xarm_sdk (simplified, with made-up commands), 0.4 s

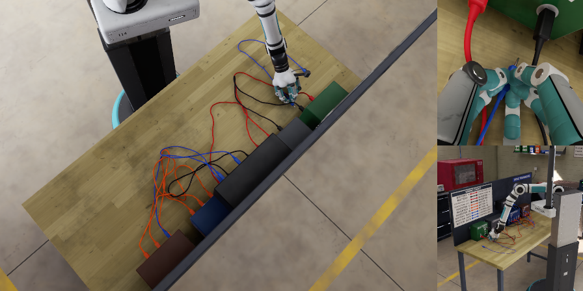R 429 525 18, 65 14 -75, -4 -98 -22, 6, tips 0 -11 145, 8 -4 143, 5 7 143, -5 12 145, -11 -9 145. Base. Camera 894 -44 1351, -27 15 -95, 37 93 4
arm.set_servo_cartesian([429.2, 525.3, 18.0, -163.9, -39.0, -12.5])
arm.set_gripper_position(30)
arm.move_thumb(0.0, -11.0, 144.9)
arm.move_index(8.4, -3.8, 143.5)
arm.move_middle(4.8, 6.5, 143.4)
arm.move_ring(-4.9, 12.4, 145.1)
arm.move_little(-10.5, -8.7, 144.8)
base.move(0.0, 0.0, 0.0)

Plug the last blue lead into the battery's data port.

arm.set_servo_cartesian([428.6, 522.3, 16.0, -164.2, -39.4, -12.5])
arm.set_gripper_position(69)
arm.move_thumb(0.0, 8.3, 131.4)
arm.move_index(-16.3, 5.4, 123.4)
arm.move_middle(-10.3, -14.5, 123.5)
arm.move_ring(10.5, -14.1, 123.1)
arm.move_little(16.7, 7.0, 123.2)
base.move(-0.2, 0.0, 0.0)
